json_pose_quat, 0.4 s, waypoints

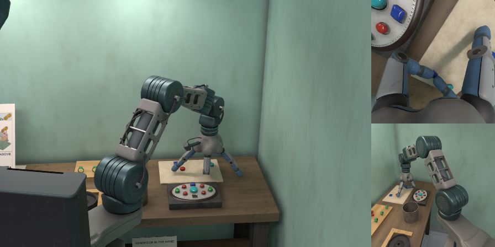R 601 -285 19, 1 3 -100, 100 4 1, 7, tips 0 -13 127, 116 0 145, 0 13 127, -115 0 146. Base. Camera -1012 -436 951, 90 13 -42, 14 -99 1
{"arm": {"position": [0.601, -0.285, 0.019], "rotation": [0.007, -0.692, -0.722, -0.012], "gripper": 0.007, "thumb": [0.000, -0.013, 0.127], "index": [0.116, 0.000, 0.145], "middle": [0.000, 0.013, 0.127], "ring": [-0.115, 0.000, 0.146]}, "base": [0.000, 0.000, 0.000]}

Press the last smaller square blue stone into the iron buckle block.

{"arm": {"position": [0.567, -0.292, 0.041], "rotation": [0.004, -0.784, -0.621, -0.009], "gripper": 0.004, "thumb": [0.000, -0.011, 0.126], "index": [0.113, 0.000, 0.146], "middle": [0.000, 0.011, 0.126], "ring": [-0.113, 0.000, 0.147]}}
